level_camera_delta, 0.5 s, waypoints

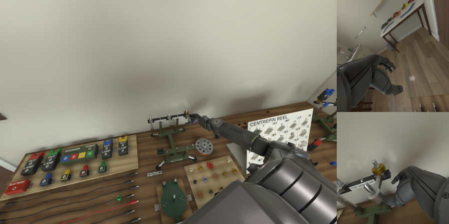R 118 589 548, -88 47 9, 14 6 99, 24, tips 12 14 104, 13 65 105, 6 36 62, -8 34 55, -18 32 50. L -801 431 -70, 0 100 -1, 82 0 57, 44, tips 12 -11 105, 20 -67 105, 6 -68 105, -8 -34 55, -18 -33 50. Base. Head -30 43. Camera 1541, 0 68 73, 100 0 0

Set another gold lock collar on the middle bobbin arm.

R615490548463528454501t500500500i500500500m500500499l500500499 L500500500500500500501t500500500i500500500m500500500r500500500l500500500 B500500500 E500500
